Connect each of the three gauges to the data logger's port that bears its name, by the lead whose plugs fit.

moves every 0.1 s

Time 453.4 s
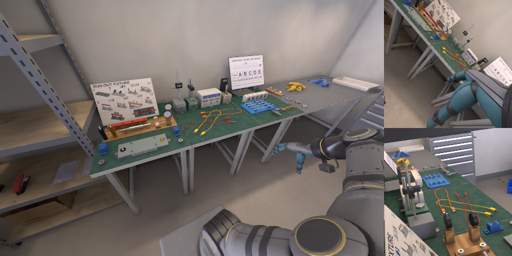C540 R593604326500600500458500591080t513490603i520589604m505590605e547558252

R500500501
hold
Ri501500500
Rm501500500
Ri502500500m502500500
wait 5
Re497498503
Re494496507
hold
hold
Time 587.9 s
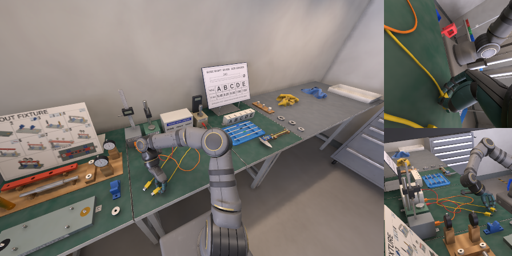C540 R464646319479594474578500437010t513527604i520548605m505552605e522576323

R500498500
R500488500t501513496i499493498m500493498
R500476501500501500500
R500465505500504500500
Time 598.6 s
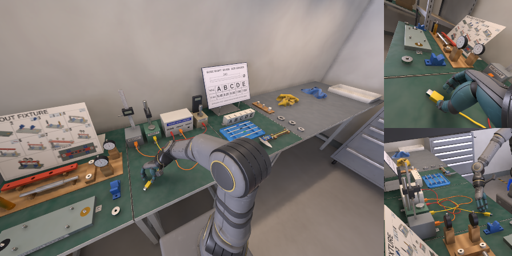C540 R451641327486594469408500539022t513523604i520558605m505558604e523552285

R500515500m500502501
R500516500i500503501
R500512501m500501500
hold
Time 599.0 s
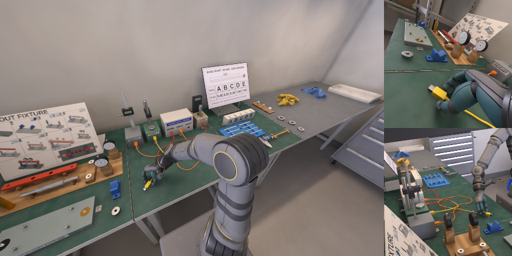C540 R451646327486594469408500539027t513519604i520560605m505560605e525554290

hold
R501501500
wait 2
Rt500503500i500497500m500499501
Rt500505500i500494500m500496501
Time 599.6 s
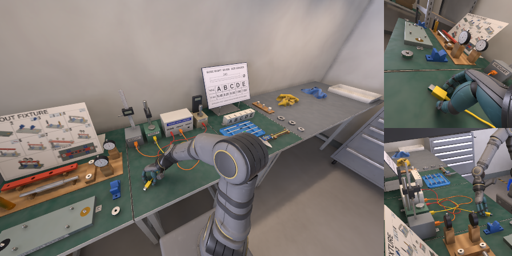C540 R451646327486594469408499539026t513520604i520559606m506559605e525554291

Rt500505500
Rt500505500i500494500m499495500
Rt500504500i500494500m499495500
Rt500504500i500494500m499494500
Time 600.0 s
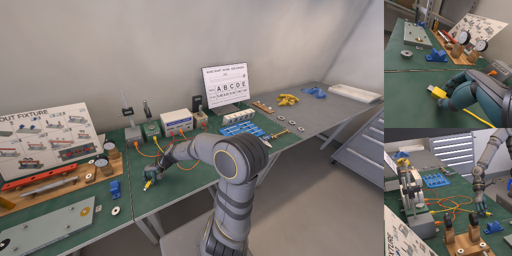C540 R451646327486594469408499539017t513525605i520553606m506557605e525554291

Rt500499500i500499500
Ri500500499m500495500
Rm500495500
Rm500495500
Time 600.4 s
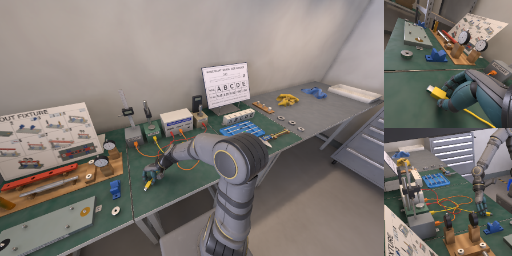C540 R451646327486594469408499539016t513523605i520553605m506552605e525554291

Rm500495500
Rm500494500
Rt500502500m499499500
Rt500510498i499496499m499497499
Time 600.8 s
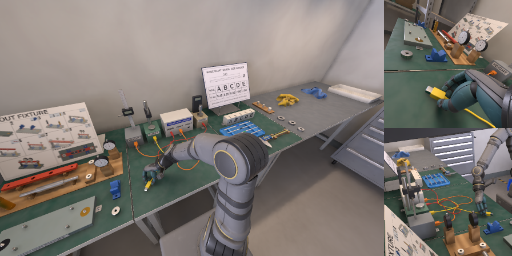C540 R451646327486594469408499539015t513524605i520552605m506550605e525554291

Rt501517495i499493498m499494497
Rt502521493i498490497m499491496
Rt502519493m499490495
Rt502519493i498490497m499489495
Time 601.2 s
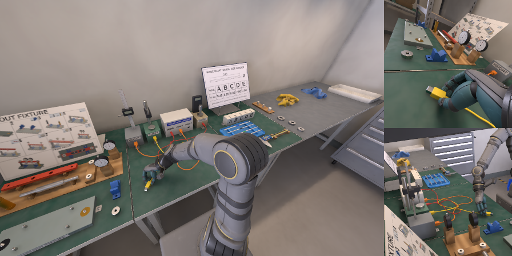C540 R451646327486594469408499539011t512527604i520551605m505550605e525554291

R501501500
hold
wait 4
R501499501
R501489501
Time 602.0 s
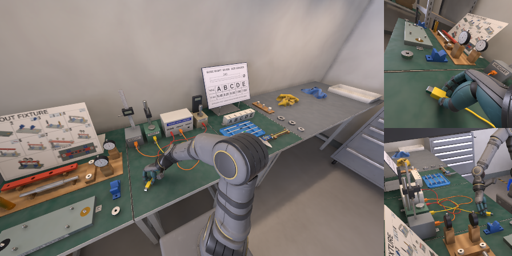C540 R451646327486594469408499539011t512527604i519552605m505550605e525554290

R501476501500501499500
R503464504500504500500t502512496i499492497m500491496
R508460510500509500500
R516468522500519500500t502513496i499491497
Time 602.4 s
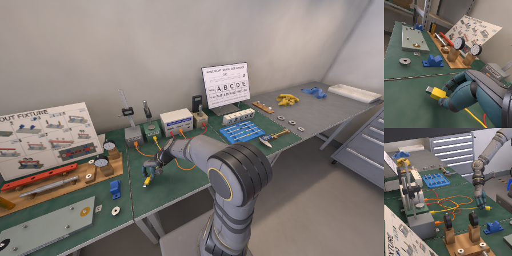C540 R452636328485594470410500543011t512526604i520551605m506550606e520551279

R524479533500528500500t503516495m499490495
R529490540499534500500t503518494i499491497e485502477
R531496542500536500500t502513496i499493498m499492496
R531499543500536500500
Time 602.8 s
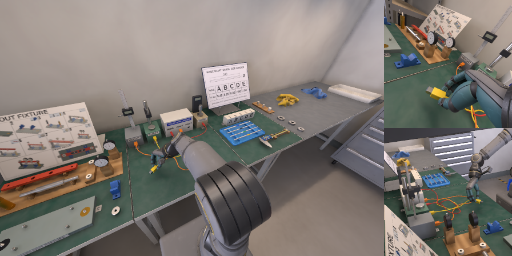C540 R460631340476594476430500571011t512526604i520551605m505550606e515552269

R531499542500536500500t502514496m500491496
R531499543500536500500i499492497
R531499542500537500500t502513496m499492496
R530499542501537500500t503515495m499491495e491501505
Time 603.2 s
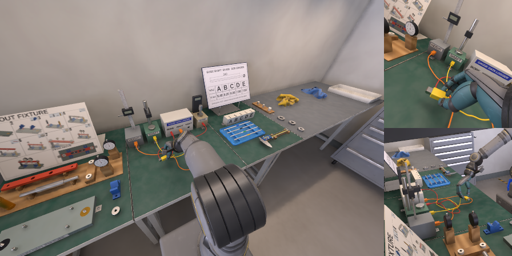C540 R470630355468594488466500594011t512526604i520551605m506550606e513552269

R530499542501537500500t503517494i498491497m499490495e484503506
R530498542501536500500t503519493i498490496m499489494e472506507
R530498543500536500500e458513508
R530499542500536500500t503516495i498492497m499491495e444521510
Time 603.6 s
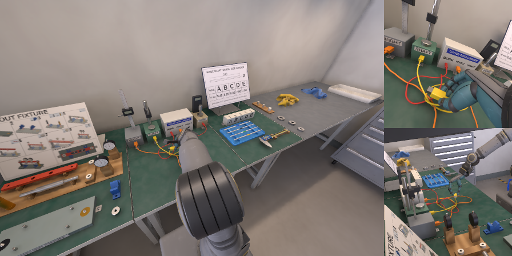C540 R480630369465594503507500600010t512527604i520551605m505548604e506554271

R530500542500537500500t502515495m500494497e436530514
R530500542500537500500t501514496i499493498m500495498e435538519
R529499543500537500500e439545526
R529499543500537500500
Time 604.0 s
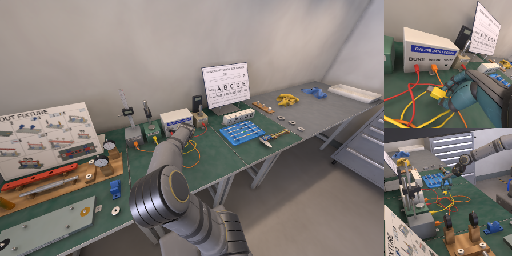C540 R490629384469594516548500588010t513526604i520552605m505548604e485565277

R529499543500537499500t502516494i498491497m500493497
R529500543501537499500t502519494i498490497m500492497
R528502542501536500500t502520492i498489496m500491496
R522510539501530500500
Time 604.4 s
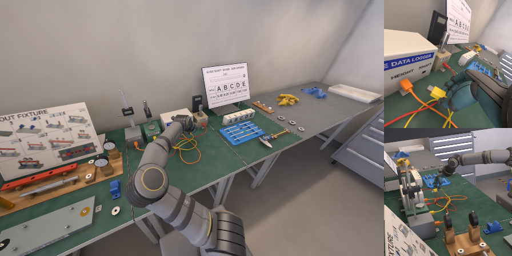C540 R500629398480594527580500560010t513527604i520552606m505548605e472583291

R514518533500522500500t502521492i498488496
R505524525500513500500
R500524517
R499517510
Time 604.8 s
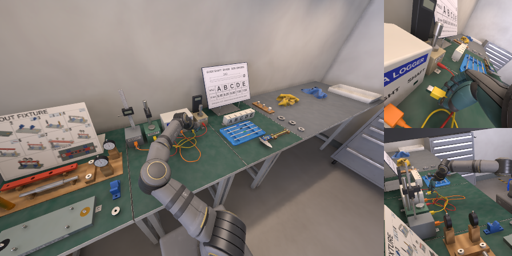C540 R503635407485594530590500543010t513527604i520551606m506547605e472594303

R499509504
Rt501515495i498491497m499494497
hold
hold
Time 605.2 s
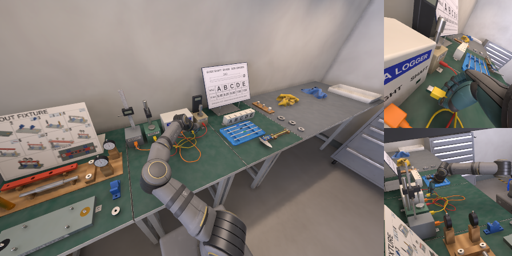C540 R503639409485594531591500542010t513527604i520552606m505547605e472595304

hold
hold
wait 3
R496499506500505496500
R492499511500509493500e503515513
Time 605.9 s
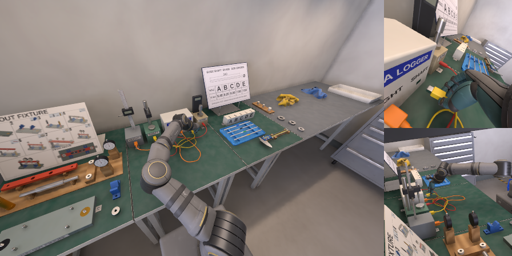C540 R502638410488594531592498540010t513527604i520552606m505547605e472595304

R490500515500510491500e506516518
R491500514501508494500t501517494i499490497m500493497e508509517
R494500512501505496500t502519493i499489496m500492496e508505514
R496500510t502521492i498488496m500491496
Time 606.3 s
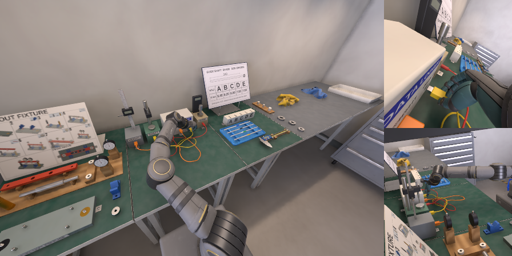C540 R500638414498595532594492532010t513527604i521551606m505547605e474600309

hold
Rt501515495i498491497m499494497
Rt501516495m499493497
Rt502518494i498490497
Rt501515495i498491497m500494497
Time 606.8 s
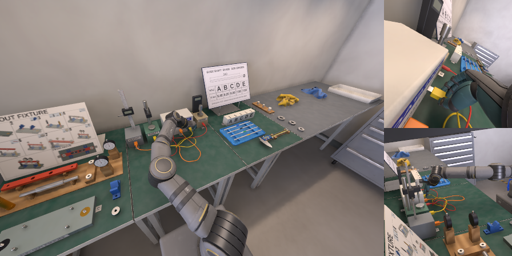C540 R499639415498595532595491531010t513526604i520551606m505547605e475600311

R500500501t502520493i498489496m499492496
R498500503t503529487i497484494m499487493
R496500505t504532485i497483493m499486492
R494500506
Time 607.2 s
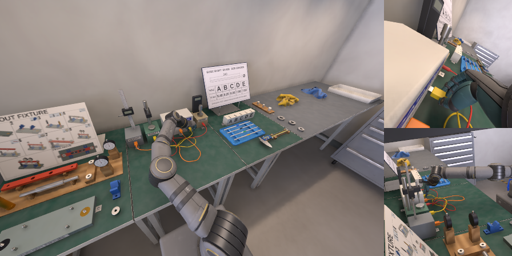C540 R498639416498595532595491531009t512527604i519551606m504547605e475600312

R493500507e506498508
R493501508i498482493
R493501508
R493502509
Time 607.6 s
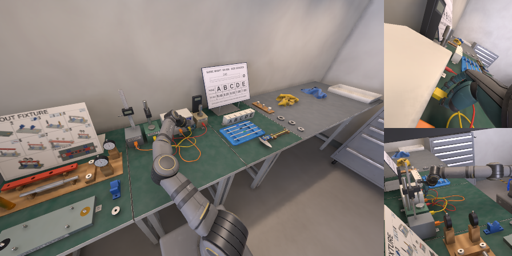C540 R497638418499595532595491530009t510528604i521551606m501547604e477600314

R491502509
hold
R492502507
R493502505
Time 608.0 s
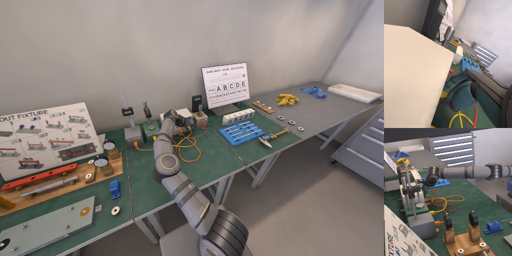C540 R496638419499595532595491530009t509529604i522552606m501548605e478601315

hold
hold
R497501503t506524490i496484494m504487494
R500501501t505518493i497487495m504490496
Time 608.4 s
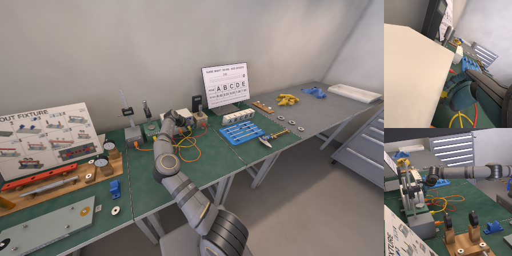C540 R497639418499595532595491530009t510529604i522552606m503549605e478601315

R502501500t505515495i497489496m503491497
R503500500t503512496i497490497m501492497
R503500499t502510497i497491497m501493497
R503500499t502509498i498492498m501495498
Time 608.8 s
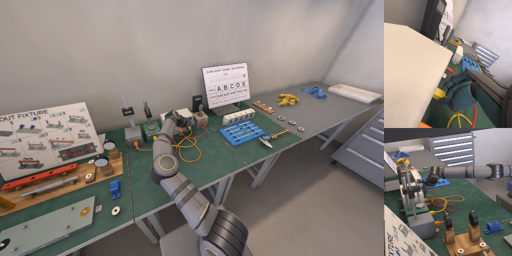C540 R498639417498595532595491531010t513527605i521552606m505548605e477600313

Rt501509498i498493498
Rt500508498i499494498m500497499
Rt500507498i499495498
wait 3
R501500499t500506499i499497499m500498499
Rt500502500i500499500m500499500
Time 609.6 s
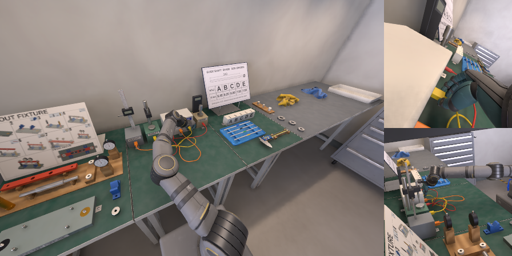C540 R498639417498595532595491531011t513525605i521551606m506547605e477600313

R502499498t500499500i500501500m500501500
R502497498t500499500i500501500m500501500
R504486494t500498500i500502500m500502500
R505472490t500498500i500503500m500503500
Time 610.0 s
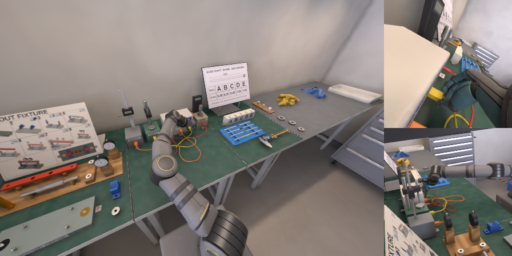C540 R499637416498595532595491531015t513523605i521553606m506549605e477599312

R508457484t500495500i500506500m500508500
R509448480t500491499i499510500m500513500
R511443477t500487499i499514499m500517500
R512442476t500484499i499516499m500519500e504467480
